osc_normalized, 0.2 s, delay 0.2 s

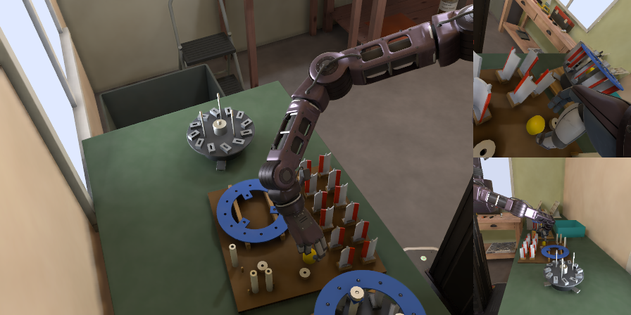R 505 -40 927, 0 0 -100, -27 96 0, 46, tips 13 10 105, 20 68 105, 5 69 105, -8 34 56, -18 33 50. Base. Camera 783 462 1853, -17 -66 -73, -94 34 -9

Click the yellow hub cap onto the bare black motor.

[-0.004, 0.001, -0.127, 0.000, 0.000, 0.000, -0.13, 0.000, 0.000, 0.000, 0.000, 0.000, 0.000, 0.000, 0.000, 0.000, 0.000, 0.000, 0.000, 0.000, 0.000, 0.000, 0.000, 0.000, 0.000]
